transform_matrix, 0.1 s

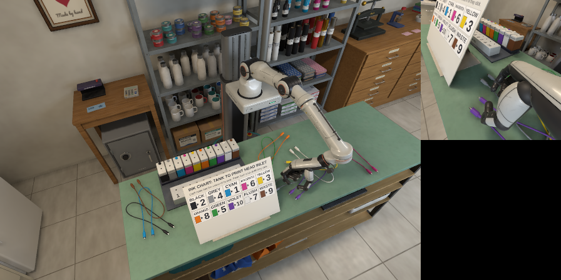R 766 -111 883, 24 -35 -91, -82 -57 0, 16, tips 24 40 155, 25 93 157, 9 61 106, -14 57 94, -30 55 85. Base. Camera 1252 -677 1960, -66 20 -73, 36 93 -7
matrix: 0.519 -0.820 0.243 0.766 -0.742 -0.573 -0.349 -0.111 0.425 0.001 -0.905 0.883; gripper: 0.016; thumb: 0.024 0.040 0.155; index: 0.025 0.093 0.157; middle: 0.009 0.061 0.106; ring: -0.014 0.057 0.094; little: -0.030 0.055 0.085
base: 0.000 0.000 0.000

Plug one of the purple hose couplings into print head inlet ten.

matrix: 0.496 -0.834 0.240 0.773 -0.756 -0.551 -0.354 -0.120 0.428 -0.006 -0.904 0.866; middle: 0.009 0.062 0.106; little: -0.030 0.055 0.084
